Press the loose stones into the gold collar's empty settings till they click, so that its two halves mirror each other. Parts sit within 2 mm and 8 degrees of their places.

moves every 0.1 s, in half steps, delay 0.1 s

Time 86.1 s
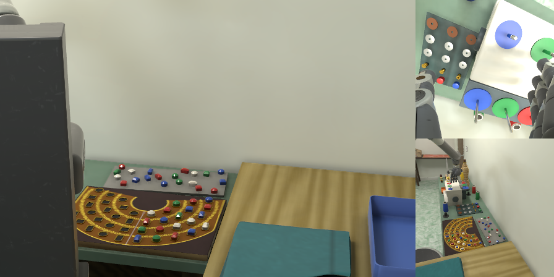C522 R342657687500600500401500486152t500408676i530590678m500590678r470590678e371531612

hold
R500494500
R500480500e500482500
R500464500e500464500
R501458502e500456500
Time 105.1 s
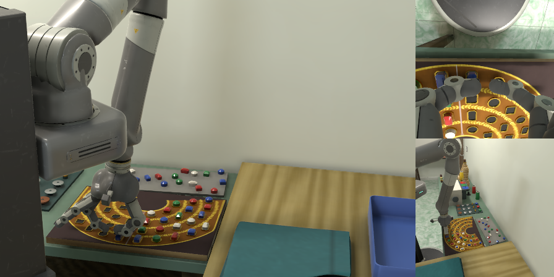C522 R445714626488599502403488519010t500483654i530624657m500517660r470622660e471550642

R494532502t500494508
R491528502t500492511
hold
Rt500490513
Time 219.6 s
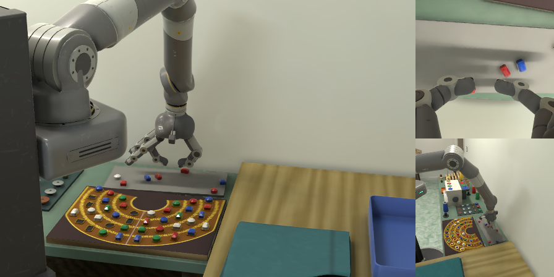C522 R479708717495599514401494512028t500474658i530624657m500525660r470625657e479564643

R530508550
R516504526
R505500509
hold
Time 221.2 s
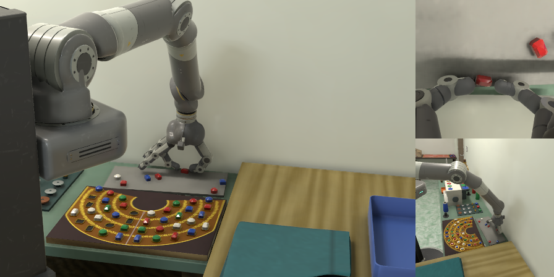C522 R486718729497599514402495517028t500474658i530624657m500525660r470625657e477583647

Rt500504500m500495500
hold
Rt500504500m500495500
Rt500504500m500495500
Rm500495500
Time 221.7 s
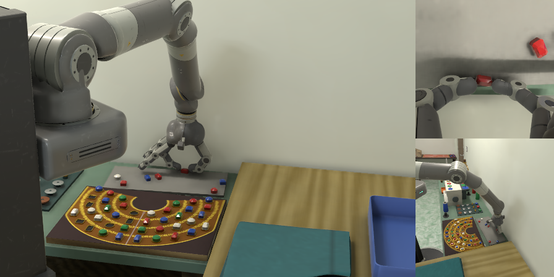C522 R486718729497599514402495517020t500477658i530624657m500520660r470625657e477583647

Rt500499499m500499499
Ri500498502m500498498r500497502
Ri500496503r500497503
Rt500502499i500495504m500498499r500495504
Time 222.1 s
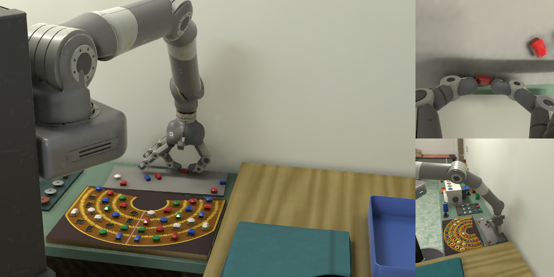C522 R486718729497599514402495517018t500477658i530624657m500519660r470624658e477583647

Ri500496503
Rt500502500i500498502r500498501
hold
Ri500499501
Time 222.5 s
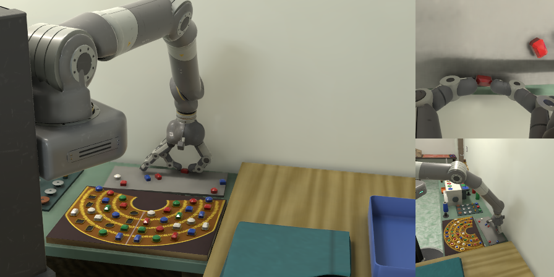C522 R486718729497599514402495517018t500477658i530619661m500519660r470615665e477583647

hold
R499496498
R495486491
R487470474
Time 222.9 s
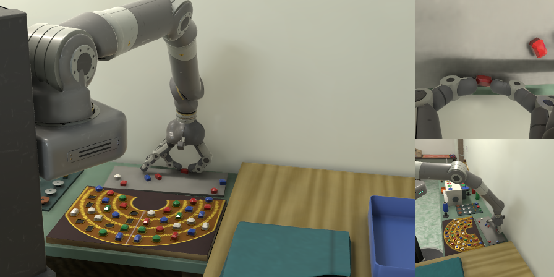C522 R486717729497599514402495517018t500477658i530618662m500519660r470615665e478581647

R472466453500508500500
R457474427500522500500
R444484411500536500500
R442490405500548500500
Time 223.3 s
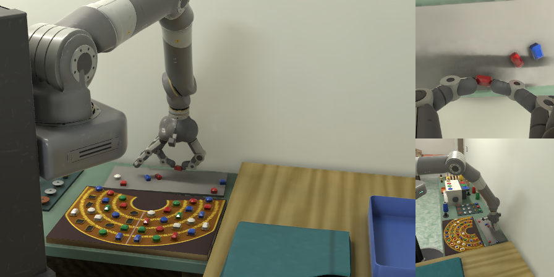C522 R480712719499599515403495525018t500477658i530618662m500519660r470615665e476567646

R442492403498554501500
R442492403498556501500
R444490404497556500500
R442492405497556500500
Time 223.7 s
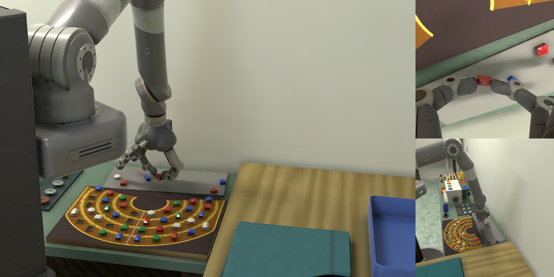C522 R465709696505599515424494564018t500477658i530618662m500519660r470615665e453548648

R443492407497558500500
R445492406497556500500
R445492406499556498500
R444494404499556498500
